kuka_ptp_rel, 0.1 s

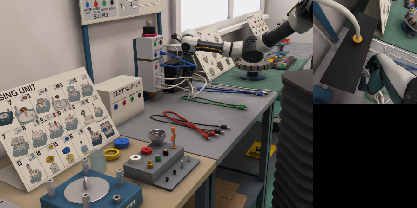R joints 29 48 66 24 -92 122, 451 -660 89, 48 10 -87, -61 -67 -42, 15, tips 18 26 107, 17 68 107, 6 44 74, -10 40 64, -21 39 59. Torso joints 334. Base. Camera 698 1012 548, -6 -94 -34, -100 8 -4

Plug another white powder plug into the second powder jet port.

PTP_REL {A1 -5.47, A2 4.24, A3 6.15, A4 5.67, A5 -0.59, A6 2.54}
GRIP(20.3)
SET_thumb({thumb_x -0.5, thumb_y -7.4, thumb_z -0.5})
SET_index({index_x -0.6, index_y 6.4, index_z 0.1})
